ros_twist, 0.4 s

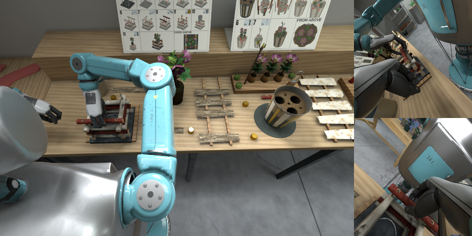R 372 -9 162, -3 1 -100, -100 -4 3, 16, tips 15 32 124, 21 63 125, 4 63 125. L 381 202 153, 0 0 -100, -1 100 0, 4, tips 14 -37 125, 21 -56 126, 4 -57 125. Base. Camera 2 -293 787, 51 -1 -86, -2 -100 -1

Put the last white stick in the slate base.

right_twist: {linear: {x: 0.000, y: 0.000, z: -0.043}, angular: {x: 0.00, y: 0.00, z: 0.00}}
right_gripper: {position: 0.021}
right_thumb: {thumb_x: -0.001, thumb_y: -0.026, thumb_z: 0.006}
right_index: {index_x: 0.000, index_y: 0.017, index_z: 0.003}
right_middle: {middle_x: 0.000, middle_y: 0.012, middle_z: 0.003}
left_twist: {linear: {x: 0.000, y: 0.000, z: 0.000}, angular: {x: 0.00, y: 0.00, z: 0.00}}
left_gripper: {position: 0.004}
left_thumb: {thumb_x: 0.000, thumb_y: 0.000, thumb_z: 0.000}
left_index: {index_x: 0.000, index_y: 0.000, index_z: 0.000}
left_middle: {middle_x: 0.000, middle_y: 0.000, middle_z: 0.000}
cmd_vel: {linear: {x: 0.000, y: 0.000}, angular: {z: 0.000}}
